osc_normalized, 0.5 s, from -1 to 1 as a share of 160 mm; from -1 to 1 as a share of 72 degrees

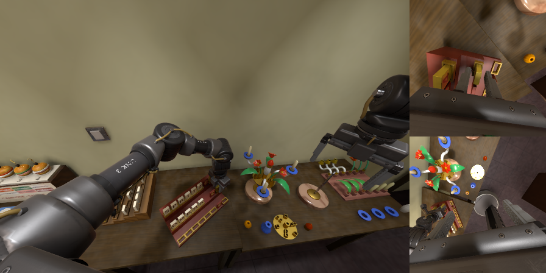R 450 -290 467, 0 0 -100, -59 -80 0, 110. L 551 40 89, 0 0 -100, -60 -80 0, 31. Camera 134 19 775, 76 17 -62, 22 -97 0

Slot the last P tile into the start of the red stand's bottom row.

[0.000, 0.000, 0.000, 0.000, 0.000, 0.000, -1.00, 0.000, 0.010, 0.341, 0.000, 0.000, 0.000, 0.43]
